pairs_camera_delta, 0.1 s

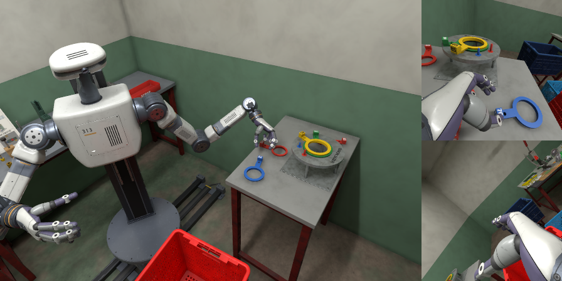R -360 183 678, 91 -25 32, 41 49 -77, 96, tips 15 -12 123, 21 106 124, 4 106 125, -13 107 122, -28 104 102. L 254 26 1246, -20 98 -9, -94 -16 30, 50, tips 15 -14 124, 23 -79 125, 6 -79 125, -10 -40 66, -21 -39 60. Base. Camera 1653, -7 -78 -62

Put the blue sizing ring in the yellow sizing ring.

R: position x=+0 y=+0 z=+0 | L: position x=-9 y=+15 z=+7 rotation rx=+0.5 ry=+4.7 rz=+2.9 grip=+1 thumb thumb_x=+0 thumb_y=+0 thumb_z=+0 index index_x=+0 index_y=+0 index_z=+0 middle middle_x=+0 middle_y=+0 middle_z=+0 ring ring_x=+0 ring_y=-1 ring_z=+0 little little_x=+1 little_y=+0 little_z=+0 | base forward=+0 left=+0 turn_left=+0.0
